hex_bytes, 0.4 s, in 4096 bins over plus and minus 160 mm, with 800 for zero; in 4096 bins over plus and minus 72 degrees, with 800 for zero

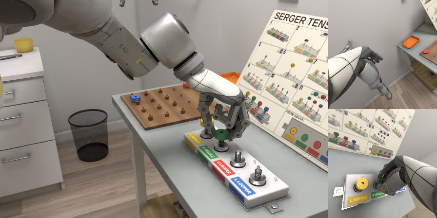R 109 336 620, 0 100 1, 97 0 -23, 18, tips 16 33 134, 26 65 135, 7 70 136, -12 47 60. L -96 135 1252, 0 100 0, -97 0 -24, 104, tips 9 10 133, 25 -112 135, 6 -113 135, -11 -113 131. Base. Camera 1222, -2 41 91, 100 4 0

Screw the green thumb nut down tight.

800800800800800800CF97DF6AB87F82E87B8328078D7856800800800800800800800800800000800800800800800800800800800800800800800800800
